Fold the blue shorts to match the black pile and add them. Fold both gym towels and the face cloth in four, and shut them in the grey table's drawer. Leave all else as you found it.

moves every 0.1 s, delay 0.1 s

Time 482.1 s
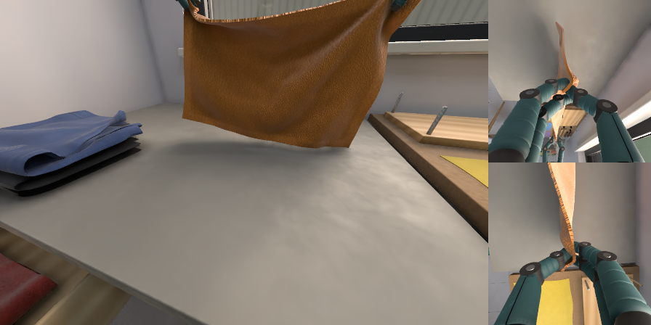C532 R555478333472595513533497594000t500495645i512504646m488504648e604451264 L469471361535594502520490598000t500502644i512492648m488503644e405446306 E514532

R499491495500499497500 L493503499499508500500
R499494497500499498500 L495503499499506500500
hold
hold
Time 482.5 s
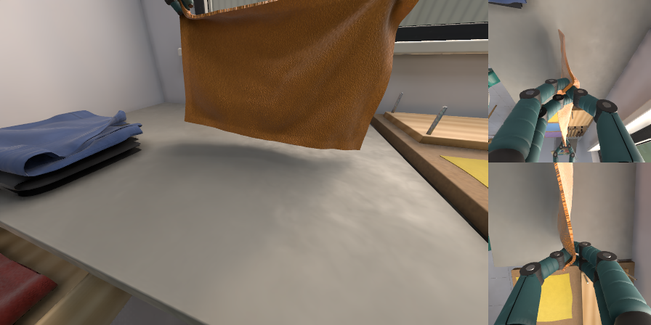C532 R555474331477596513532495595000t500495645i512504646m488504648e604448265 L467472361535594497530492595000t500502644i512492648m488503644e405447306 E514532

R500500500
hold
hold
hold
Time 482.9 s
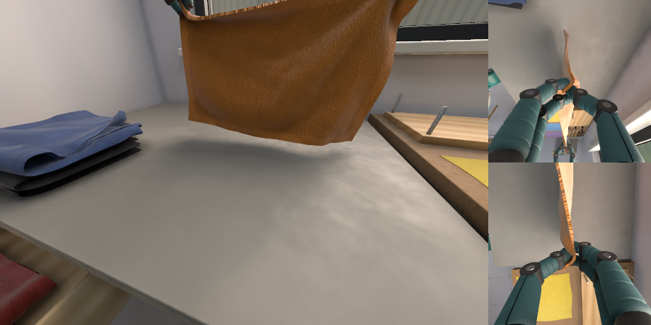C532 R555474331476596513532495595000t500495645i512504646m488504648e604448265 L467472361535594497530492595000t500502644i512492648m488503644e405447306 E514532

hold
hold
hold
hold
